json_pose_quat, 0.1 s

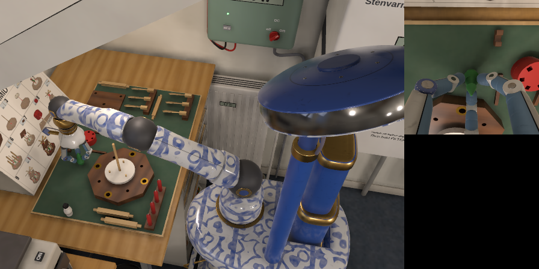R 655 -92 851, 0 0 -100, -50 -87 0, 22, tips 0 -21 147, 16 9 147, -16 9 147. Base. Camera 52 721 2062, 12 -63 -77, -98 -19 0
{"arm": {"position": [0.655, -0.092, 0.851], "rotation": [0.001, -0.966, 0.259, 0.001], "gripper": 0.022, "thumb": [0.000, -0.021, 0.147], "index": [0.016, 0.009, 0.147], "middle": [-0.016, 0.009, 0.147]}, "base": [0.000, 0.000, 0.000]}

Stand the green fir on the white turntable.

{"arm": {"gripper": 0.012, "thumb": [0.000, -0.015, 0.147], "index": [0.011, 0.006, 0.147], "middle": [-0.011, 0.006, 0.147]}}
